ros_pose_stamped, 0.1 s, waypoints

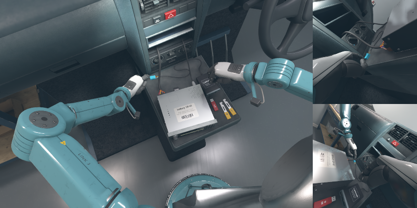R 517 5 117, 17 26 -95, 51 80 31, 0, tips 14 48 122, 22 49 125, 7 50 125. L 565 293 -3, 27 -5 -96, -85 46 -26, 0, tips 32 -78 95, 28 -110 121, 5 -40 64. Base. Camera 159 179 804, 38 5 -93, -4 -100 -7
right_pose: {position: {x: 0.5169, y: 0.0053, z: 0.1167}, orientation: {x: 0.276, y: 0.948, z: 0.151, w: 0.043}}
right_gripper: {position: 0.0000}
right_thumb: {thumb_x: 0.0144, thumb_y: 0.0476, thumb_z: 0.1220}
right_index: {index_x: 0.0220, index_y: 0.0491, index_z: 0.1251}
right_middle: {middle_x: 0.0068, middle_y: 0.0496, middle_z: 0.1248}
left_pose: {position: {x: 0.5653, y: 0.2929, z: -0.0032}, orientation: {x: -0.509, y: 0.849, z: -0.091, w: 0.106}}
left_gripper: {position: 0.0000}
left_thumb: {thumb_x: 0.0323, thumb_y: -0.0784, thumb_z: 0.0945}
left_index: {index_x: 0.0285, index_y: -0.1099, index_z: 0.1212}
left_middle: {middle_x: 0.0055, middle_y: -0.0400, middle_z: 0.0638}
base: {forward: 0.0000, left: 0.0000, turn_left: 0.000}

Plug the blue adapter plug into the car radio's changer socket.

right_thumb: {thumb_x: 0.0191, thumb_y: 0.0720, thumb_z: 0.1089}
right_index: {index_x: 0.0191, index_y: 0.0293, index_z: 0.1151}
right_middle: {middle_x: 0.0052, middle_y: 0.0395, middle_z: 0.1192}
left_pose: {position: {x: 0.5648, y: 0.2943, z: 0.0018}, orientation: {x: -0.509, y: 0.849, z: -0.091, w: 0.106}}
left_thumb: {thumb_x: 0.0322, thumb_y: -0.0785, thumb_z: 0.0945}
left_index: {index_x: 0.0286, index_y: -0.1103, index_z: 0.1214}
left_middle: {middle_x: 0.0055, middle_y: -0.0400, middle_z: 0.0637}
base: {forward: 0.0001, left: 0.0003, turn_left: 0.000}
